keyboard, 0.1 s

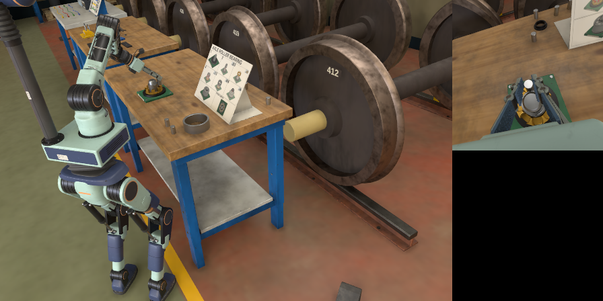R -473 779 2027, 62 70 34, 49 0 -87, 23. Base. Camera 1730, -5 55 84, 100 9 0

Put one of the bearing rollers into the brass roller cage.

> f2 x23
